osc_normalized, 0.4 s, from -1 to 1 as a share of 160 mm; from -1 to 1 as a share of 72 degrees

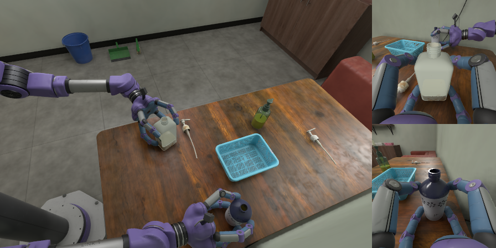R 917 -106 821, 94 25 -24, 1 -73 -69, 87, tips 0 -55 179, 56 1 179, 2 51 180, -50 -2 179. L 698 210 837, 59 -77 -24, -46 -56 68, 107, tips 0 63 180, 61 -1 179, 1 -63 179, -64 1 179. Camera 729 -221 1471, 7 59 -80, 100 -8 3

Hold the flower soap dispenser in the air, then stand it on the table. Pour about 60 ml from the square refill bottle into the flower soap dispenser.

[0.001, 0.001, -0.010, 0.000, 0.000, 0.000, 0.29, 0.000, 0.030, -0.005, -0.037, -0.002, -0.007, -0.008, -0.031, -0.006, 0.010, 0.009, -0.010, -0.005, 0.005, -0.011, -0.001, -0.002, -0.007, 0.08, 0.000, -0.007, 0.001, -0.007, 0.003, 0.002, -0.005, 0.018, -0.001, 0.018, -0.003, 0.001]
